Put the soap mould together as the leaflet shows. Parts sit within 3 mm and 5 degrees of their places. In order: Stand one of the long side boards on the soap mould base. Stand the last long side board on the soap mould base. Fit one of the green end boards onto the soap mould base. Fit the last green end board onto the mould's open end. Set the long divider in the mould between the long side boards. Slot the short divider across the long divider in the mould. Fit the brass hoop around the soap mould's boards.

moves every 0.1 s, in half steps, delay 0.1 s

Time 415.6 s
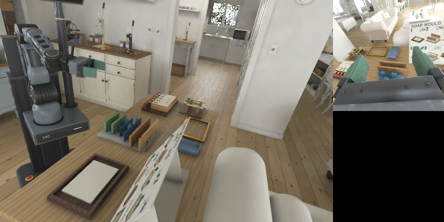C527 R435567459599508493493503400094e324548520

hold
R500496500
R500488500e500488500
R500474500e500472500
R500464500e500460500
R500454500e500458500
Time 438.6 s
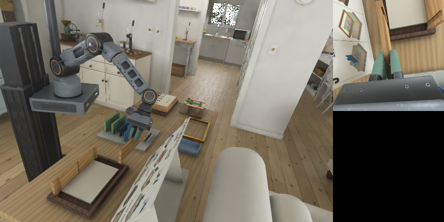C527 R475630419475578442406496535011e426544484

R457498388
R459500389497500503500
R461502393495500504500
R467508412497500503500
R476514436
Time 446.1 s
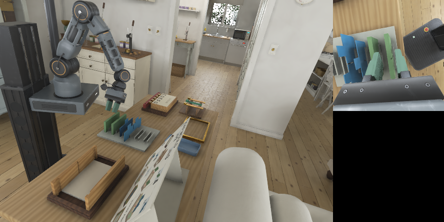C527 R438629481481584449406500535028e403515513

R503534497503500501500
R501542497
R502540499500500500500
R501532502
R501522502
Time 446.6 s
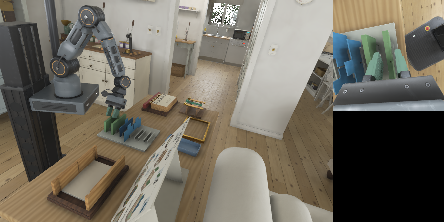C527 R438638480480584450406499535028e411519511

R500516500500500500471
R500510500
R500506500
hold
hold
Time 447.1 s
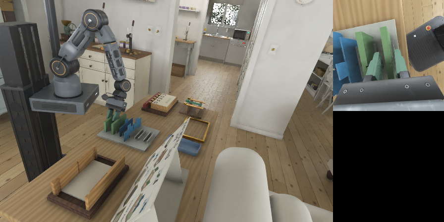C527 R438642480480584450406499535022e415522511

hold
hold
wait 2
R500486500
R500468500
R500440500
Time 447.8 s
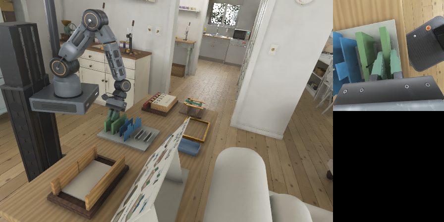C527 R438641480480584450406499535011e414521511

R499420498
R494422487500492500500
R490438472499484503500
R481460443494470507500
R473474416489458509500
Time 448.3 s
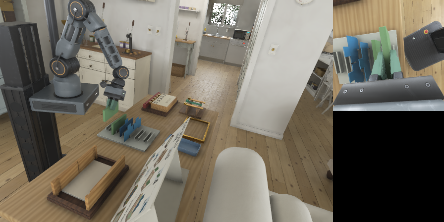C527 R437623477483584449404499529011e397512513

R471484406482452508500
R473490409477450508500
R482492416476450506500
R492492418477450503500
R503494418484448503500
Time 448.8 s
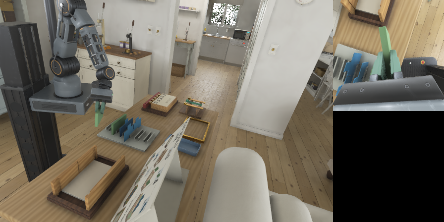C527 R430619454503574433401492486011e389509508

R514496419492446506500
R525498423500446511500
R536498427508448514500
R542498433511450519500
R551500438512450523500
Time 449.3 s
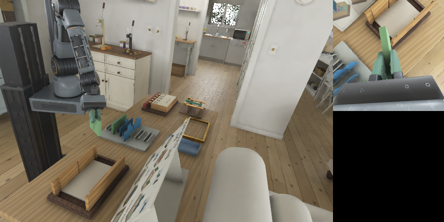C527 R435618432531573439420485441011e387511498

R558500439511450524500
R564502437506452524500
R564506441503458516500
R554512450500466509500
R534518468497478503500
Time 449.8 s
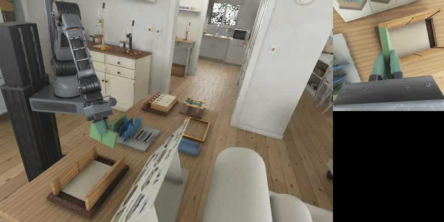C527 R450619415538584462458479412011e394519484

R514522487
R504514498499498498500
hold
R500500500500500500500
hold
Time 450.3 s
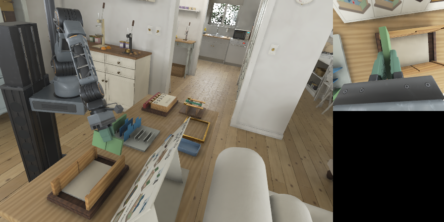C527 R455623410541584465468477408011e397523479

hold
hold
R500502500
R500506500
R500508500
R500508500
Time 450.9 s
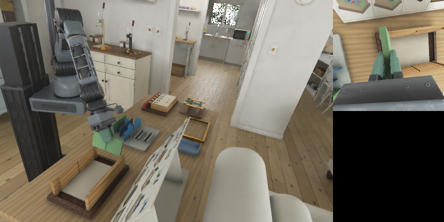C527 R455623410540585465468477408011e397524478

R500508500
R500510500
R501508502
R500504500499500498500
R500502500498500496500
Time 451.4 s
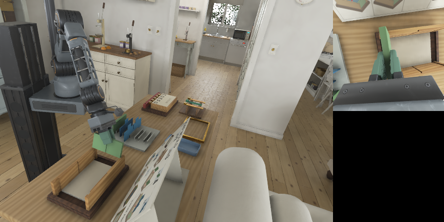C527 R455626410540585465468477408011e398525477

R498504501498500495500
R498502501499500494500
R498502501506500493500
R497502499511500495500
R498502496514500496500
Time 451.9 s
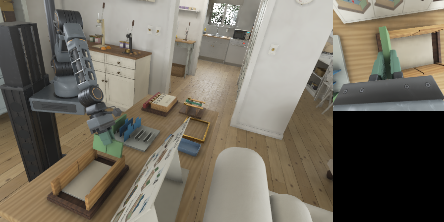C527 R455627411545582466467480408011e397525477

R498502495514500496500
R498504495514500496500
R497504497511500495500
R498506496509500496500
R498508496509500496500
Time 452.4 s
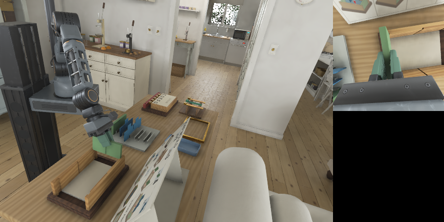C527 R454627409548584476466492406011e396527473

R498510496509500496500
R498510496509500496500
R499510498
R500510500
R500510500
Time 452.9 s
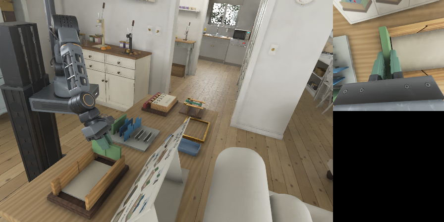C527 R454630409551584482466501406011e396529470

R500510500
R500510500
R500510500
R500512500
R500512500
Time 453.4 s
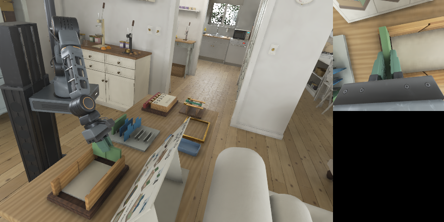C527 R454633409551584482466501406011e397531469

R500510500
R500510500
R500510500
R500510500
R500510500
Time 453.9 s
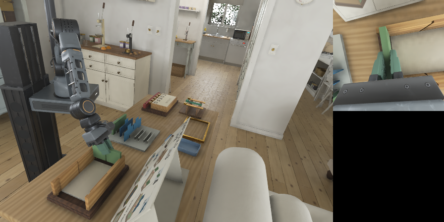C527 R454636408551584482466501406011e398533468

R500512500
R500512500
R498510501
R498510501501500502500
R500512500
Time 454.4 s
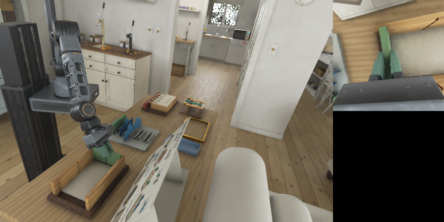C527 R454639408551584482466501406011e399534466

R500512500
R500510500
R500508500
R500510500
hold
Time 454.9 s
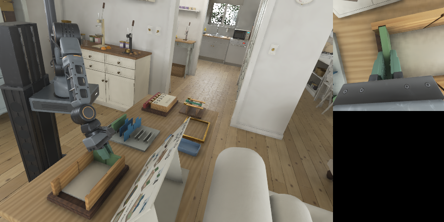C527 R454642408551584482466501406011e399536465

R500500500500500500500
hold
hold
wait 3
R500500500500500500514
hold
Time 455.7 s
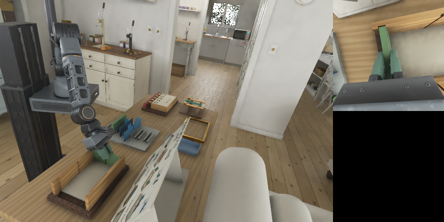C527 R454642408551584482466501406011e399536465

hold
hold
hold
R500492500
R500480500
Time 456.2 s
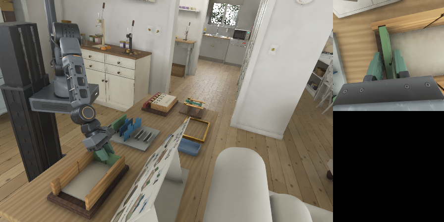C527 R454642408551584482466501406025e399536465

R500462504500498500500
R498448510500492500500
R491448530500480500500
R482460558500468500503
R477474580500458500500
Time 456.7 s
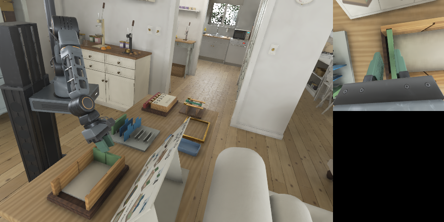C527 R453632412552584486473501404025e396529470

R475486586500450500500
R475492586502446499500
R476494583503444501500
R474496579501446502500
R476496579500446500500
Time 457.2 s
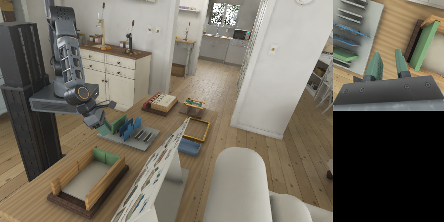C527 R446627434553584511519501402028e391521478

R475496577502446499500
R475494577502446499500
R474496579501444502500
R472494580501444502500
R469496584502446499500
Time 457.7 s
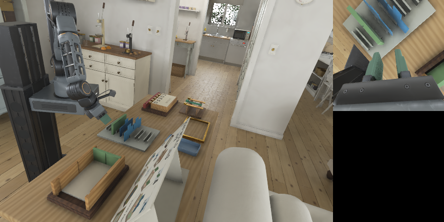C527 R439625456541584536565501424028e390518483

R469498588502448499500
R471502583500454500500
R474508570501462502500
R482516548501474502500
R493522523
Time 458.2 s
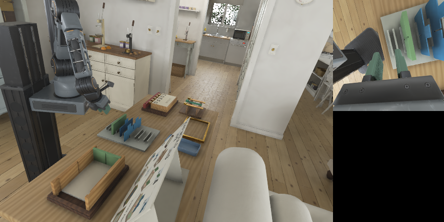C527 R431625478521583551591501460028e390514491

R498518505502496499500
R500508500
R500502500500500500500
R500500500
hold
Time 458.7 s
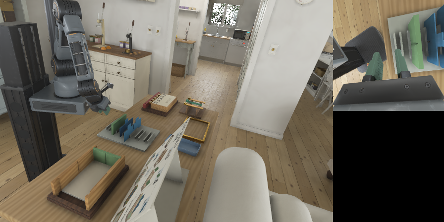C527 R430629481518583552594501465028e392515489

hold
hold
B505500500
B519500500
B534500500
B541500500
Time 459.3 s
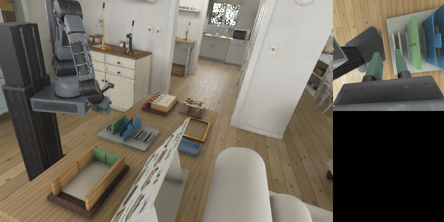C527 R433628481519583552594501465028e395515490

B539500500
B528500499
hold
hold
R496500500 B500500500
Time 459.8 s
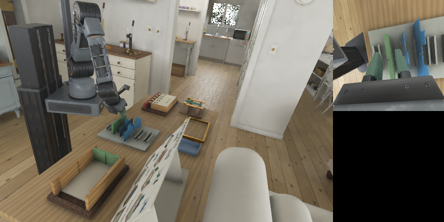C527 R451629481518583552594502465028e412515490

R500510500
R500520500
R496530500
R496540500499500498500
R500540500
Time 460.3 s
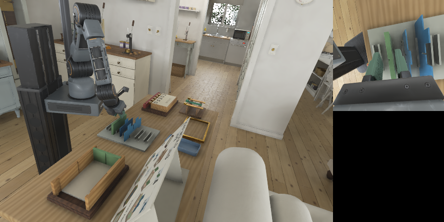C527 R450633481519583552594501465028e414517487

R500530500
R500522500
R500516500500500500471
R500510500
R500506500
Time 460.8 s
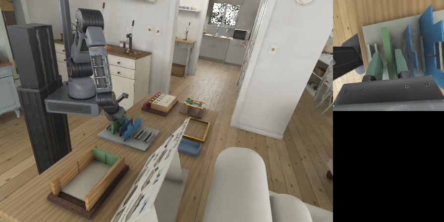C527 R450641481519583552594501465028e418522482

hold
hold
hold
hold
hold
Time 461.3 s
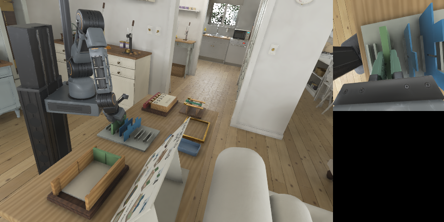C527 R450642481519583552594501465011e418522482

hold
hold
hold
R500486500
R499468498
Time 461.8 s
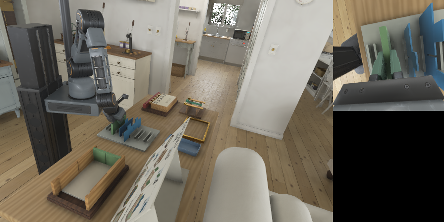C527 R450642481519583552594501465011e418522482

R499442494501506502500
R497422484501514502500
R496420456501522502500
R493434424502530505500
R491460397503538507500
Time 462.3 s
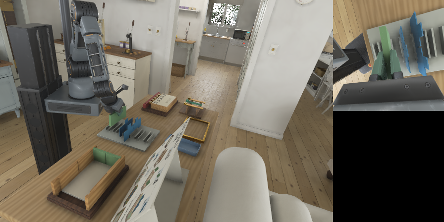C527 R449626476523583550590502456011e409514490

R490482380502544505500
R489494371502546505500
R488496370503548507500
R489496371503552507500
R489498371505554506500
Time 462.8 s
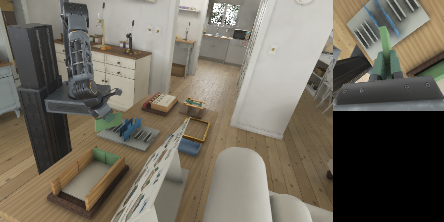C527 R446619444536584541564510424011e404518480

R488498370507554506500
R488498370506554504500
R488496370506554504500
R488496370506554504500
R488498370505550502500
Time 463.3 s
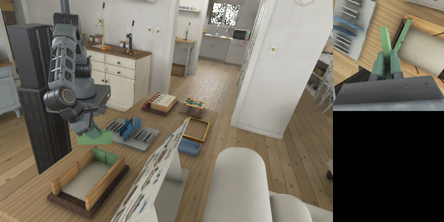C527 R442618409548584525518518403011e401529465

R488498370506548499500
R489498371506544499500
R489502376504540500500
R493510396504532500500
R496516421502522499500
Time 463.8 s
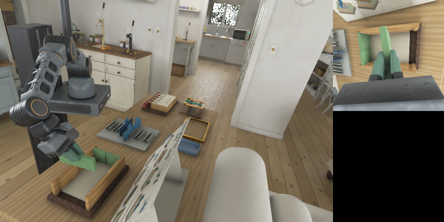C527 R438618374554584508476524406011e398549449

R498522455499512498500
R500526485
R503518497500502500500
hold
hold
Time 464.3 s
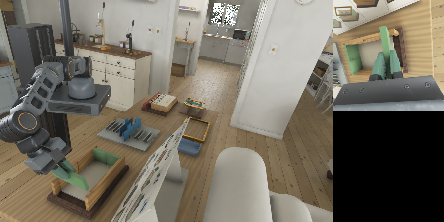C527 R437623362555584503466526410011e398565443

R501500502
hold
hold
R501502502
R503506501
R503508501
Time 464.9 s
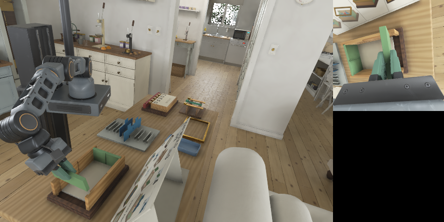C527 R437623363555584503466526410011e398565443

R502508499
R502508499
R500510500
R500508500499500498500
R500504500498500496500
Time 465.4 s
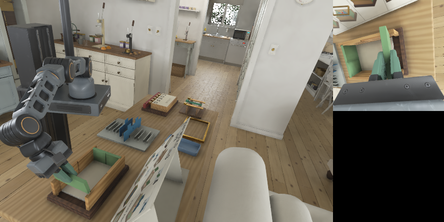C527 R438626362555584503466526410011e398566443

R500502500498500496500
R498502501498500495500
R498502501494500496500
R498500501491500500500
R501500502488500503500
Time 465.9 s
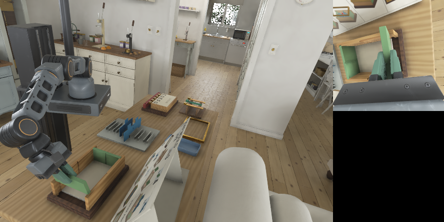C527 R437627362558582500467523409011e398564444

R502502504486500504500
R502502504487500506500
R502502504487500506500
R502504504489500505500
R500506504490500502500
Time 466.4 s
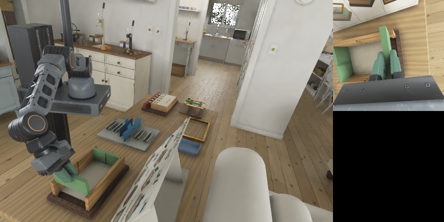C527 R438627363554583490466511407011e399556446

R500510504490500502500
R502510504489500505500
R502508504491500504500
R501508502
R500512500
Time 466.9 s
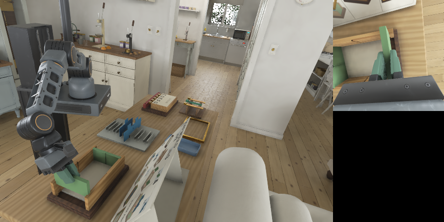C527 R438630365552584483466502406011e399551449

R500512500
R500510500
R500510500
R500510500
R500510500
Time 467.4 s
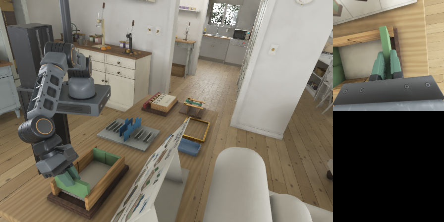C527 R438633365552584483466502406011e399552448

R500510500
R500512500
R500512500
R500512500
R500510500
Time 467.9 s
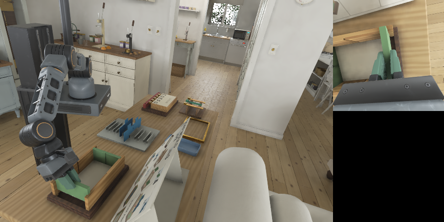C527 R438636365552584483466502406011e400554447

R500510500
R500510500
R500510500
R500510500
R500512500
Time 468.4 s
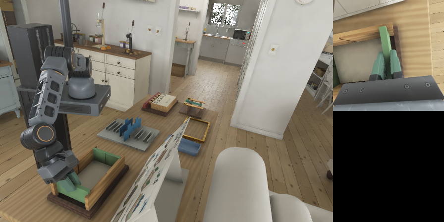C527 R438639365552584483466502406011e400556447

R500512500
R500510500
R500510500
R500510500
R500510500
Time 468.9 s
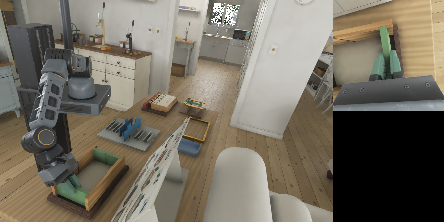C527 R438642365552584483466502406011e400558446

hold
R500510500
hold
hold
R500500500
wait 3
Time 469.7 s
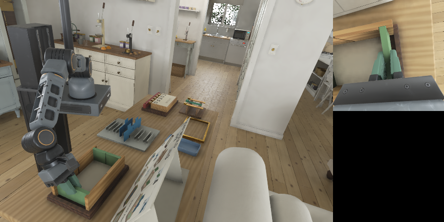C527 R438642365552584483466502406011e400558446

R500500500500500500514
hold
hold
hold
hold
hold
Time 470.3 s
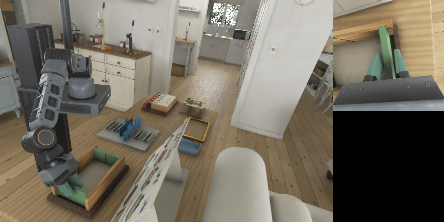C527 R438642365552584483466502406025e400558446

hold
R500494500
R500482500
R501456502
R500434504
R506436519500506500500
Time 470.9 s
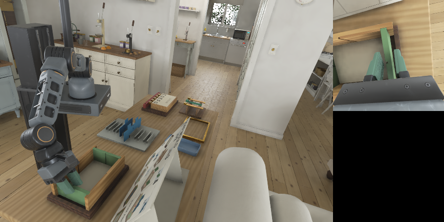C527 R438638365552584483466502406025e400555447

R513452538500514500494
R524468568500524500500
R529480594499532498500
R534490610499540498500
R535496614500544500500
